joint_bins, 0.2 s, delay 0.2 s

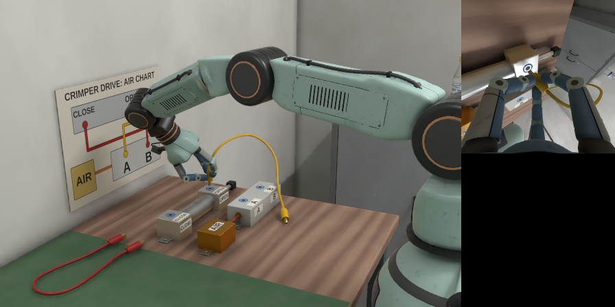R joints 9 70 38 -36 84 123, 600 -250 93, -32 -55 -77, -42 -64 64, 13, tips 0 -13 143, 14 6 145, -15 6 145. Torso joints 307. Base. Camera -81 837 557, 47 -83 -31, -88 -48 -2

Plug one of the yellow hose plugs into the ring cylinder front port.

126 129 131 123 126 134 0 128 128 128 128 128 128 128 128 128 128 128 128 128
